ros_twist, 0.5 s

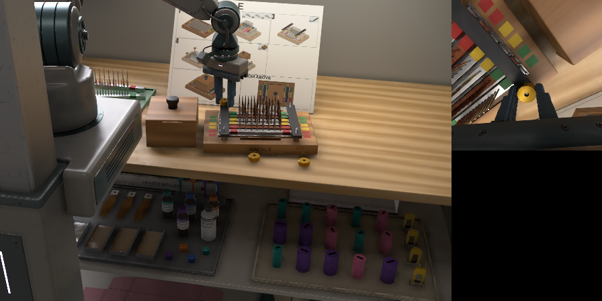R 512 -250 66, 0 -1 -100, 42 91 -1, 26. Base. Camera -883 -465 716, 86 13 -49, 16 -99 2

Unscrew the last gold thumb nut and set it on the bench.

twist: {linear: {x: -0.001, y: -0.001, z: 0.000}, angular: {x: 0.02, y: -0.01, z: 2.26}}
gripper: {position: 0.000}
cmd_vel: {linear: {x: 0.000, y: 0.000}, angular: {z: 0.002}}
